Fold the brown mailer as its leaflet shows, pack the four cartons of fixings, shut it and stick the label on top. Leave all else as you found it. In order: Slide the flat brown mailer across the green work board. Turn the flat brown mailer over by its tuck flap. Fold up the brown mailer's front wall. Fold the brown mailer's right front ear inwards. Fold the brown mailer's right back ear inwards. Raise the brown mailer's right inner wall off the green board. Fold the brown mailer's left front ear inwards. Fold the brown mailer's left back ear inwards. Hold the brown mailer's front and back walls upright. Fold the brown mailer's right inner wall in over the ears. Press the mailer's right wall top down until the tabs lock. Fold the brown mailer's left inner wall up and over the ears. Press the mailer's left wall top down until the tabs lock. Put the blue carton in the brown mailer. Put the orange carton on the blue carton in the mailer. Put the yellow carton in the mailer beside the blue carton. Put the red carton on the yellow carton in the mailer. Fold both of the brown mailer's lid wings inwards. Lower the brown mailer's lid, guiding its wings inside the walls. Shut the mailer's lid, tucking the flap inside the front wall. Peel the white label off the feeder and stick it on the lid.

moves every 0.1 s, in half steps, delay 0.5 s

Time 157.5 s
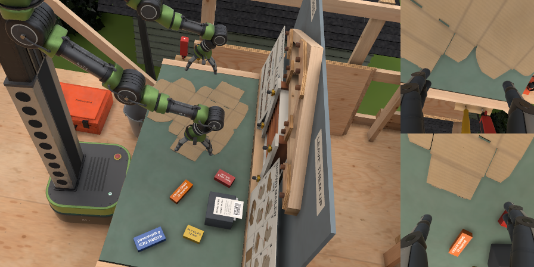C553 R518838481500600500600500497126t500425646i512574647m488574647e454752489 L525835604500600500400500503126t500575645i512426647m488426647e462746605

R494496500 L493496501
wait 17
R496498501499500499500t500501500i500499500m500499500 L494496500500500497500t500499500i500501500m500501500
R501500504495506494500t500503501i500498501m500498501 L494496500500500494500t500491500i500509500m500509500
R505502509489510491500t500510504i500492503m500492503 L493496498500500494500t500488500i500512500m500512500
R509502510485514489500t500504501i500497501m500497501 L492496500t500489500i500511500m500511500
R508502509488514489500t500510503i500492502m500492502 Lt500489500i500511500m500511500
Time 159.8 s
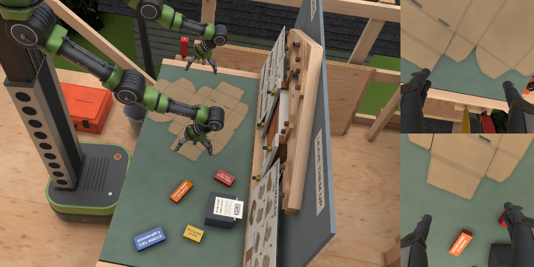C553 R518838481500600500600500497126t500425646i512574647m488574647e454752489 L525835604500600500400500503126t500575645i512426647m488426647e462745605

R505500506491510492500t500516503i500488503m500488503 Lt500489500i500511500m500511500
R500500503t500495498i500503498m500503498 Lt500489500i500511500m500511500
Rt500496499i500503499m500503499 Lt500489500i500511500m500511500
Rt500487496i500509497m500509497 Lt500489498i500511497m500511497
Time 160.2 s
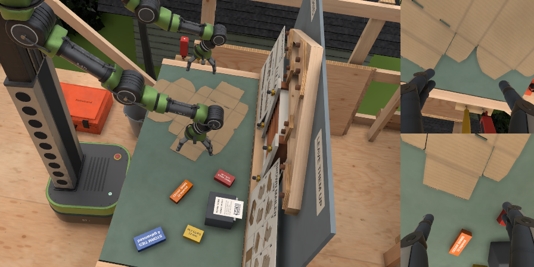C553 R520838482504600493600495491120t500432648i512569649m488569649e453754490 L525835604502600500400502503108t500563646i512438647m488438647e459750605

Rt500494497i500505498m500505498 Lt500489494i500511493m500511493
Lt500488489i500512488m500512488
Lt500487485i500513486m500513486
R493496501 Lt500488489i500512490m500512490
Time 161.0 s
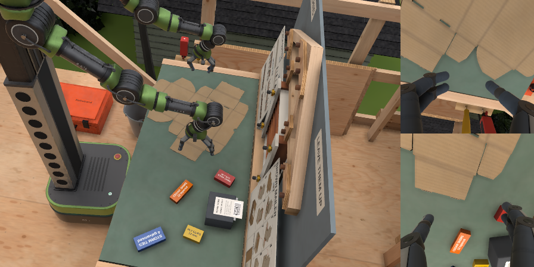C553 R521839483507599490599492488126t500428645i512571647m488571647e452755491 L525835604502600500400502503051t500535634i512467634m488467634e459751605

Li500503499m500503499
R496498501 Lt500492497i500505498m500505498
R498498504497504497500 L500498500500500494500t500498500i500501500m500501500
R507500510491514490500 L514502501502496485500t500501500i500501500m500501500
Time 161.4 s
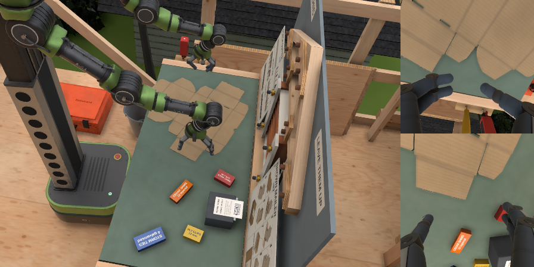C553 R520838483507599490599492488126t500428645i512571647m488571647e451756491 L525835604502600500400502503041t500529630i512471632m488471632e459750605

R513502518481526482500 L520510495504494472500t500503501i500499501m500499501
R516502526476538473500 L504518475508490464500
R518500532471546467500 L480526454509490459500
R515498540471554462500 L453528429509492459500
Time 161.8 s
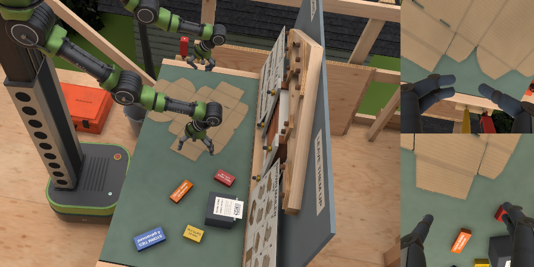C553 R520839483507599489599491487126t500428645i512571647m488571647e451756491 L525835604504600500400504503033t500524628i512475630m488475630e458751605

R512496549473566457500 L422526404508498464500
R504498561477576453500 L393522384505504469500
R495500572483584451500 L368520377503510476500
R481502581491588451500 L354518382500514482500
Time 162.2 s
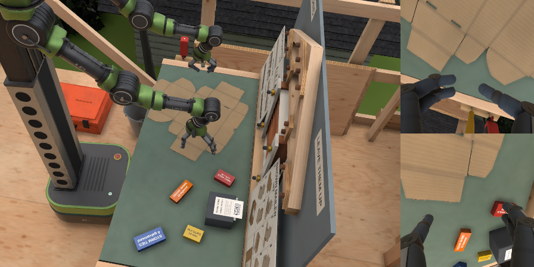C553 R524839486517595475593476471126t500428645i512571647m488571647e446761495 L527838600521598505402521498036t500527629i512474631m488474631e447763603

R469506592501590453500 L340516394498518486500
R459512601511590455500 L332514406498522489500
R450520612521590460500 L327516418495524486500
R443526619529588463500 L325518434494526484500
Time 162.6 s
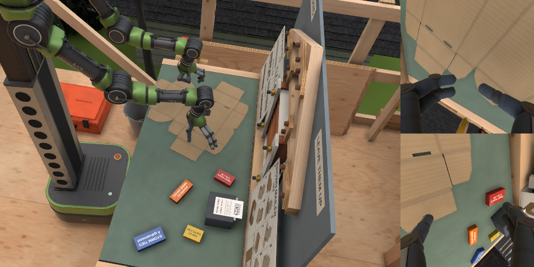C553 R526839497524583449557445439126t500428645i512571647m488571647e438767503 L508843579541591508409541502036t500527629i512474631m488474631e421779597

R438530625537588469500 L323518455492526485500
R435532634544584474500 L323518479491526487500
R434532639551580479500 L324520502487526485500
R434530642556576482500 L324520526484526485500
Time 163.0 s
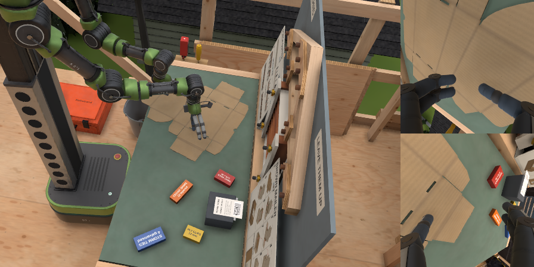C553 R520841512517580443509441420126t500428645i512571647m488571647e429773508 L483845564549587502413548511036t500527629i512474631m488474631e395786601

R433526644562572488500 L324518558486526488500
R436520635560564492500 L337514579492524494500
R447512612553550496500 L371510581496518498500
R463506582538534498500 L414506563500512500500
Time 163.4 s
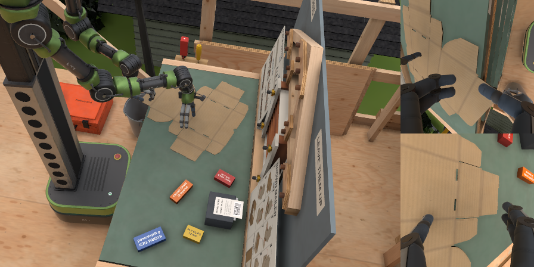C553 R508847539504592461452468418126t500428645i512571647m488571647e420777512 L449849559557581488421558522036t500527629i512474631m488474631e371785618

R481502544524518500500 L456502534
hold
L496500501
hold
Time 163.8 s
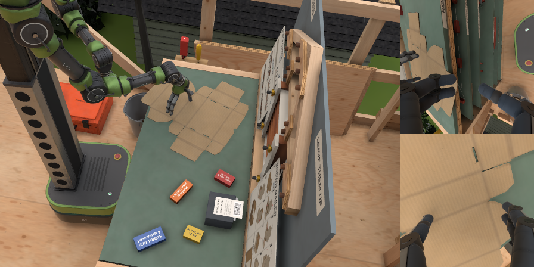C553 R498851560501599490426493433126t500428645i512571647m488571647e410781512 L425851570558578477427562528036t500527629i512474631m488474631e356774645

hold
hold
hold
R500500497 L496500498
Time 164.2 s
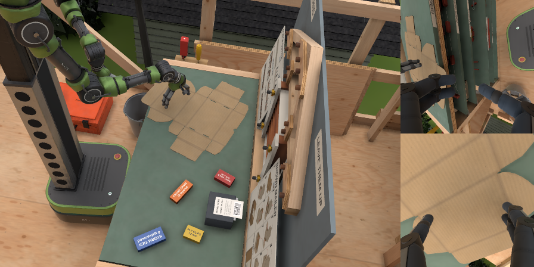C553 R496851566500600500421500439126t500428645i512571647m488571647e408781512 L419851574557578476428562530036t500527629i512474631m488474631e355770651

hold
L496498496
hold
L497498497
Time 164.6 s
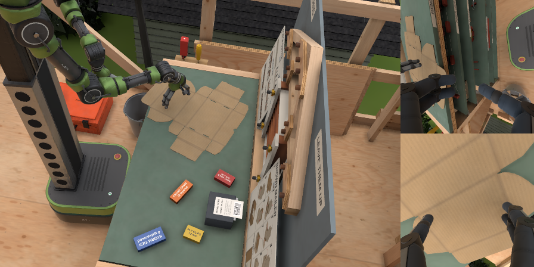C553 R496851566500600500421500439126t500428645i512571647m488571647e408781512 L419851575557578476428562530036t500527629i512474631m488474631e355770651

hold
hold
R497492497e500492500 L499492499e496492498
R497480497e500480500 L499480499e496480498
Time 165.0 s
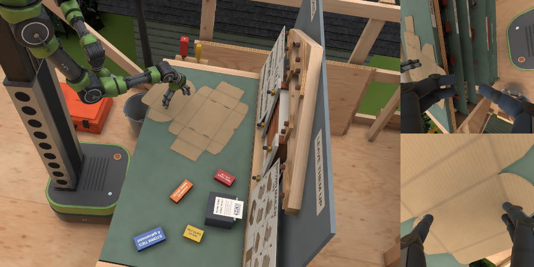C553 R496851566500600500421500439126t500428645i512571647m488571647e409781512 L419851574557578476428562530036t500527629i512474631m488474631e356770651

R497468497e500470500 L499470499e497470500
R499470499e501470501 L496470498500500500500e500470500
hold
R497492500
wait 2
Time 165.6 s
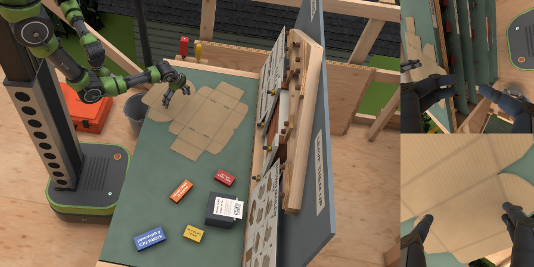C553 R496848566500600500421500439126t500428645i512571647m488571647e409779512 L419849574557578476428562530036t500527629i512474631m488474631e355768651

hold
B501501498
B507508489
B517520475
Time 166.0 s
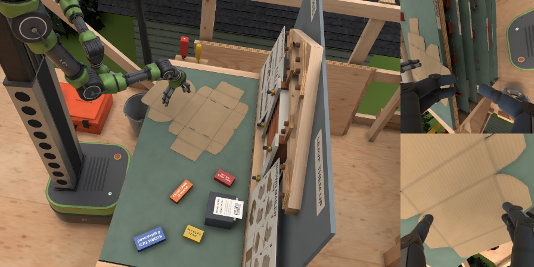C553 R496846566500600500421500439126t500428645i512571647m488571647e409776512 L419846574557579476427562530036t500527629i512474631m488474631e355765651

B526529464
B528531462
B523526468
B513514482
hold
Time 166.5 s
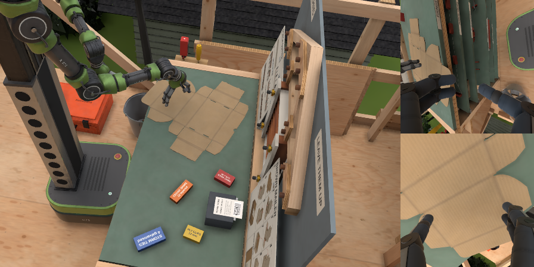C553 R499845564501600501419501442126t500428645i512571647m488571647e410776514 L422846575557578474429562533036t500527629i512474631m488474631e362765655

hold
hold
hold
hold
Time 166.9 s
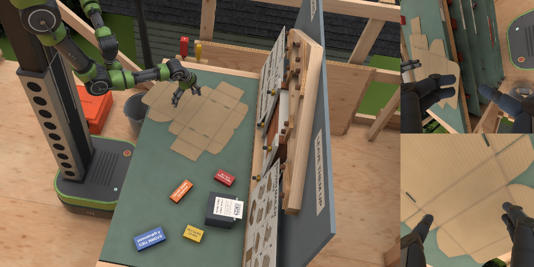C553 R512847564500600499414499449126t500428645i512571647m488571647e417776520 L436847582553579469431562539036t500527629i512474631m488474631e382765665

hold
hold
hold
hold
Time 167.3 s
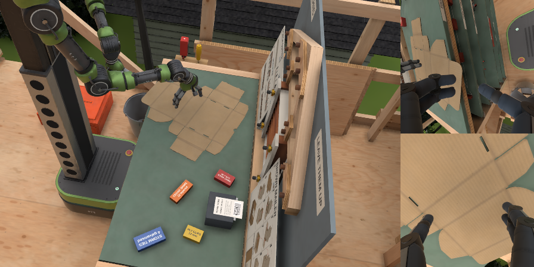C553 R509846560501600501414501449126t500428645i512571647m488571647e416777519 L434846579554578469432562540036t500527629i512474631m488474631e382765664

hold
R496498496
hold
R500506500
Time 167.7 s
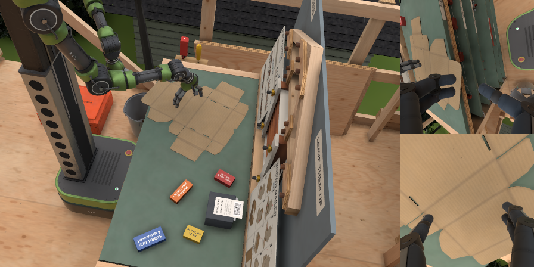C553 R511847563500600500414500449126t500428645i512571647m488571647e417776520 L436847581553579469432562539036t500527629i512474631m488474631e382765665

R500522500
R499538499
R497548497
R497548497
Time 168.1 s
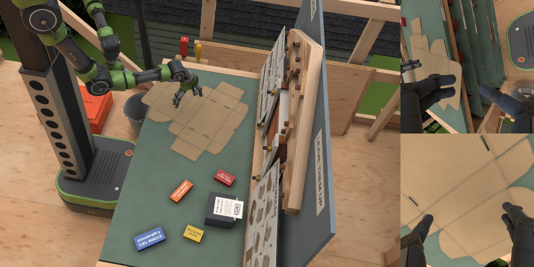C553 R510846562500600500414500449126t500428645i512571647m488571647e417776519 L435846580554578469432562539036t500527629i512474631m488474631e382765664

R497532497
hold
hold
hold
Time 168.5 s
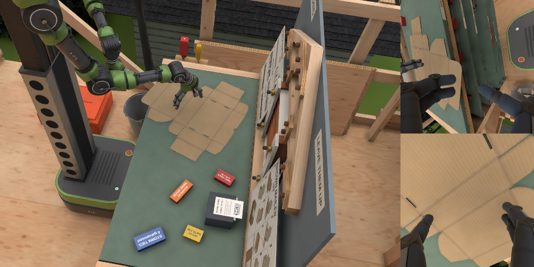C553 R511852562500600500414500449126t500428645i512571647m488571647e418776520 L435846580554579469432562539036t500527629i512474631m488474631e382765664

hold
R497500500
R499504499
R500508500
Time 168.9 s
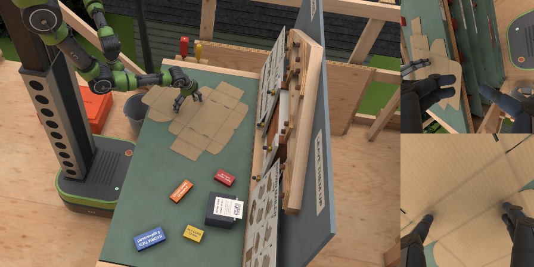C553 R511856562500600500414500449126t500428645i512571647m488571647e419775520 L435846580554579469432562539036t500527629i512474631m488474631e382765664

R500510500
R499510499
R497510500
R497510500
R497498500
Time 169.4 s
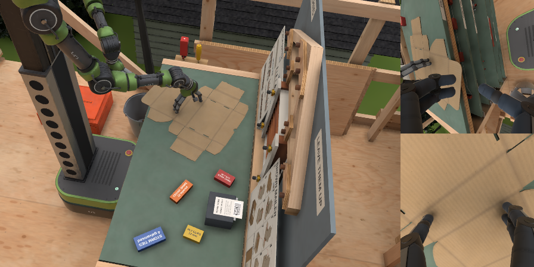C553 R511857562500600500414500449126t500428645i512571647m488571647e419775521 L435846580554579469432562539036t500527629i512474631m488474631e382765664

hold
hold
Ri500499500m500499500
hold
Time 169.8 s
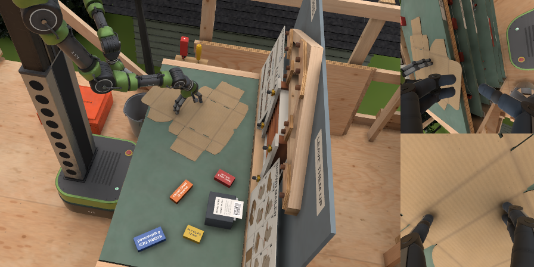C553 R511858562500600500414500449126t500428645i512572646m488572646e420775521 L435846580554579469432562539036t500527629i512474631m488474631e382765664

hold
R484502488
R467506476
R451506463
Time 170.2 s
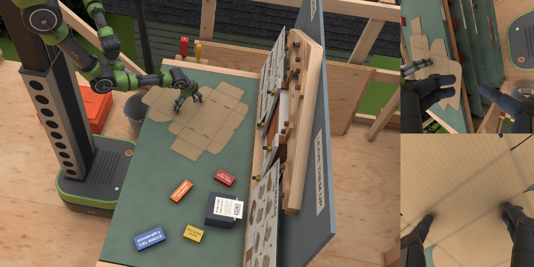C553 R511858562500600500414500449126t500428645i512571646m488571646e420775521 L435846580554579469432562539036t500527629i512474631m488474631e382765664

R440506454
R435506451i500501500m500501500
R433506450
R432506451
R436504453t500500501
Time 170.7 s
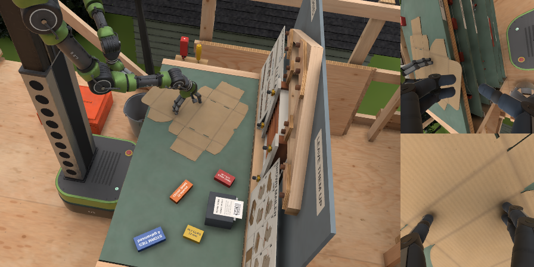C553 R507858559500600500414500449126t500428645i512570647m488570647e416777519 L435846580554579469432562539036t500527629i512474631m488474631e382765664

R454506466
R474504480
hold
Rt500502500
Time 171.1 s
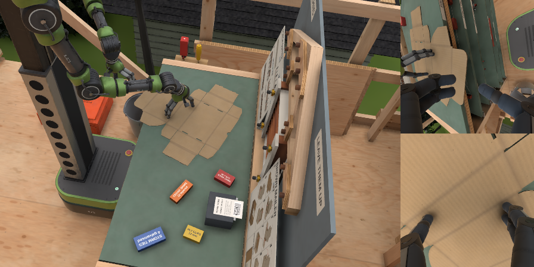C553 R498858553500600500414500449126t500428645i512571647m488571647e403780513 L435846580554579469432562539036t500527629i512474631m488474631e382765664

hold
L500506500
R496492493500502500500t500502501 L504536499
R497478481500504500500t500506500i500496500m500496500 L510570499500498500500
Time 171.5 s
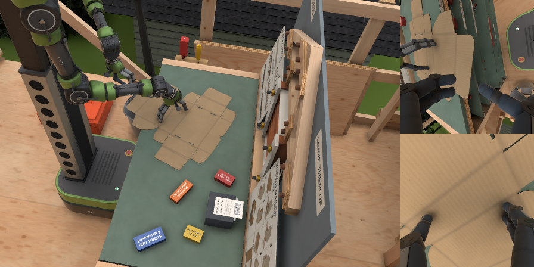C553 R491858548500600500414500449126t500426646i512571647m488571647e397781510 L435846580554578469432562539036t500527629i512474631m488474631e382765664

R499470445500514500500t500513500i500488500m500488500 L513588499
R502470404501526499500i500488500m500488500 L510586502501498501500
R505478364500538500500t500511500i500489500m500489500 L504558502
R504486340500544500500t500512500i500489500m500489500 L500528500
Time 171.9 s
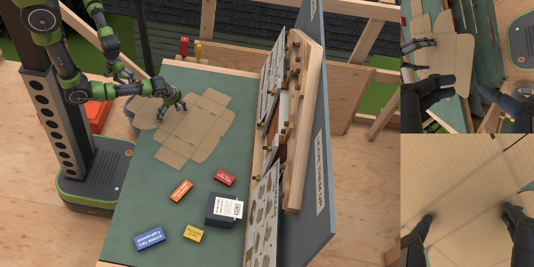C553 R491858548500600500414500449126t500427645i512571647m488571647e397781510 L435847580554579469432562539036t500527629i512474631m488474631e381766664

R505492329500548500500t500505500i500499500m500499500
R504496327499548499500t500513501i500490501m500490501
R503498333497546500500t500502500i500497500m500497500
R503502344497544500500t500503500
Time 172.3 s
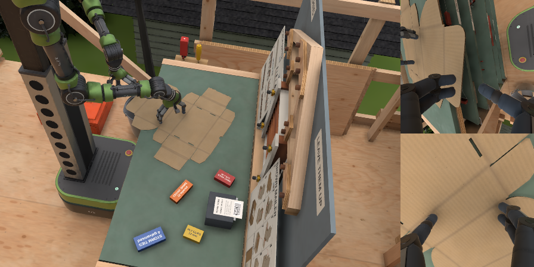C553 R491854533500600501408500461102t500440645i512559647m488559647e392782508 L437862581554579470431561539036t500527629i512474631m488474631e381769657

R504514373497536500500i500497499m500497499
R504526405497526500500t500512499i500492500m500492500
R503534446497516500500t500501500i500498500m500498500
R500532476t500499500
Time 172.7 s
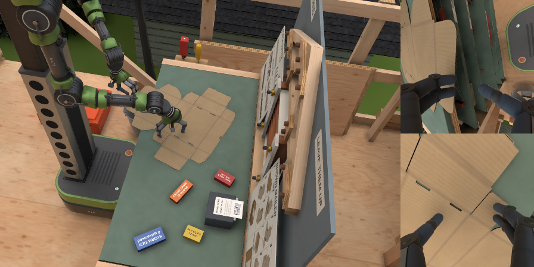C553 R492853504500600501401500489082t500451646i512551647m488551647e390782507 L437863580553579470431561539036t500527629i512474631m488474631e381769657

hold
R497510500
hold
Ri500501500m500501500
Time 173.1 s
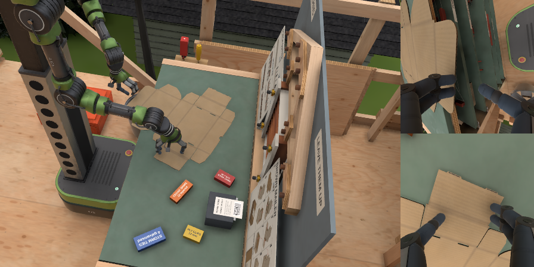C553 R493856486500600501400500507072t500457646i512546647m488546647e393782506 L437863580553579470431561539036t500527629i512474631m488474631e381769657

Rt500499500
hold
hold
Rt500498499i500501500m500501500 L501500499
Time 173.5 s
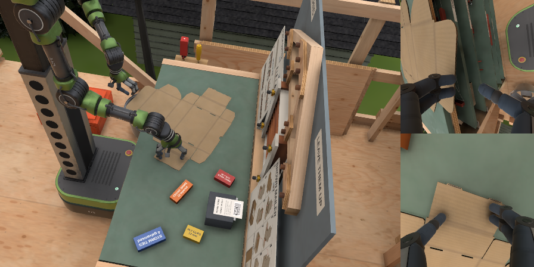C553 R493858485500600500400500508078t500452646i512547647m488547647e394782505 L437863581553579470431561539036t500527629i512474631m488474631e381769657

hold
Ri500502500
Ri500502501
Rt500500501m500501501
Rt500501501
Rm500501501
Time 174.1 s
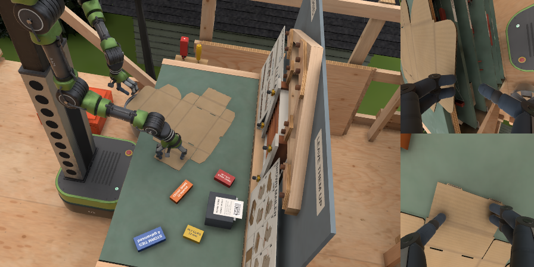C553 R493858485500600500400500508080t500450645i512548646m488548646e394782505 L437863581553579470431561539036t500527629i512474631m488474631e381769656

L515498489
L541498477
Rt500501500 L564500464
L576500456
L564472461500500497500t500499500i500501500m500501500
L540422475497500494500t500492497i500506498m500506498
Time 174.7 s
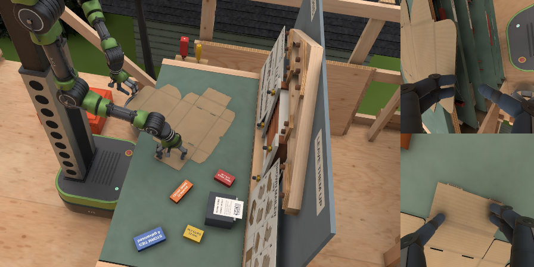C553 R494858485500600500400500508080t500450646i512548647m488548647e395782505 L438863580553579470431561539036t500527629i512474631m488474631e381770656

L522380486495500491500t500498499i500502499m500502499
L519358488493500490500t500492496i500506497m500506497
L529354482494500487500t500489494i500509497m500509497
L541358477494500487500i500508497m500508497
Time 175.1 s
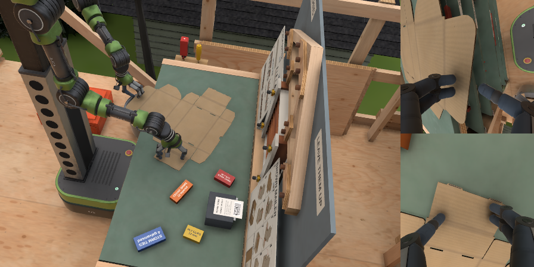C553 R494858485500600500400500508080t500451646i512548647m488548647e395782505 L450862574554579470431562538036t500527629i512474631m488474631e381774645

L553362469494500487500t500491497i500507499m500507499
L566368463495498488500t500509506i500495503m500495503
L576378456495500488500t500513508
L588388451493500490500t500514508i500493503m500493503
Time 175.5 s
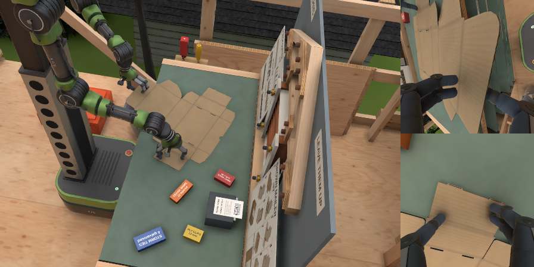C553 R494858485499600500400499508080t500451646i512548647m488548647e395782505 L454840571558575467435566537023t500519626i512480628m488480628e378773647

L596398446493500490500t500509504
Ri500502500 L602406440493500490500
L611418435495500488500
L617434433496500490500t500499499
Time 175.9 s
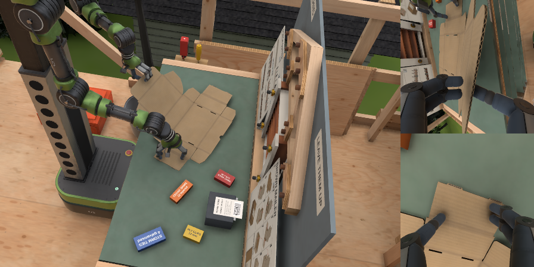C553 R494858485499600500400499508080t500451646i512548647m488548647e395782505 L465817565563569465440572534022t500521628i512482629m488482629e381776640

Rt500499500m500501500 L623450430496498493500t500497499
L626462428497498494500t500495498
L627476426t500495498
L630488426t500495498
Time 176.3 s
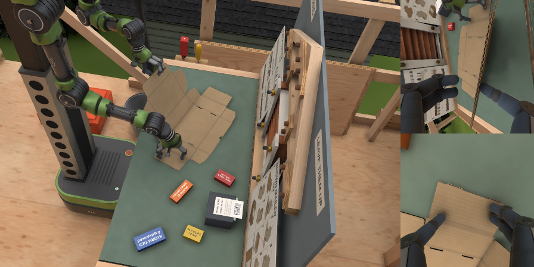C553 R494858485499600500400499508080t500451646i512548647m488548647e395782505 L480802557566565462443576532034t500530632i512478630m488478630e395781625

L630504426t500496498
L629520428501500501500t500496499
L624536429t500497499
L620550430501500504500
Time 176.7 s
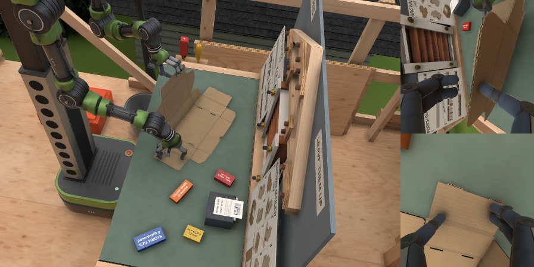C553 R494858485500600500400500508080t500451646i512548647m488548647e394782505 L505793543569561461447579530032t500527631i512478630m488478630e415781608

L615562434501500504500
L611576438501500504500
L598584444503500503500
L583586452
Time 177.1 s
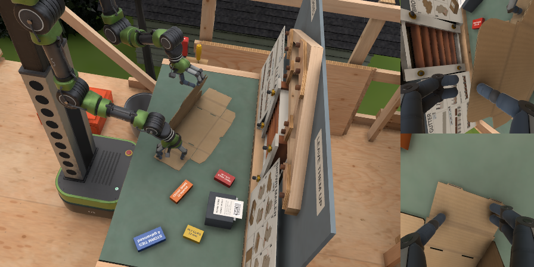C553 R494858485500600500400500508080t500451646i512548646m488548646e394782505 L525795532569562462446579530028t500523629i512478630m488478630e433775595

L569582460t500501500
Rt500498499 L545560473t500501501
L521532487
Lt500501501
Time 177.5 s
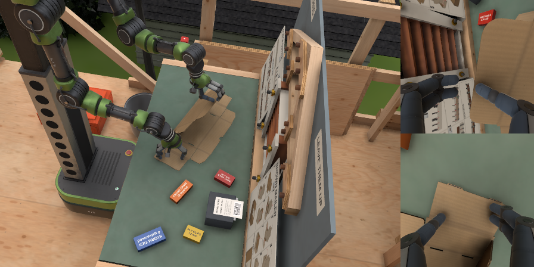C553 R494858485500600500400500508080t500451646i512548646m488548646e394782505 L546806520567564462444577531027t500522629i512478630m488478630e450764584

Rt500501500 Lt500501501
L478480512
Rt500501501i500501501 L453456526t500502501
L431434537499500499500
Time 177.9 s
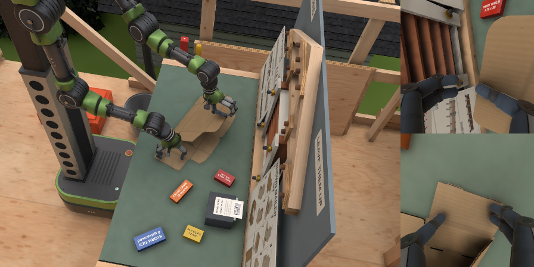C553 R494858485500600500400500508081t500450645i512548646m488548646e394782505 L557819513567564463444577531027t500522629i512478630m488478630e460753577

Rm500500501 L415418546
L405410553497500497500t500501500
Rt500501500 L393416558497500497500
Ri500501500 L385428563497500497500
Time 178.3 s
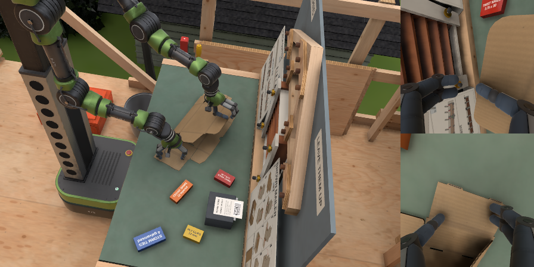C553 R494858485499600500400499508081t500450645i512549646m488549646e394782505 L555816515567564463444577531027t500522630i512478630m488478630e457757579

L377440567497500494500
L374452570
L371466572499500496500
Rt500501500 L369482572t500499499
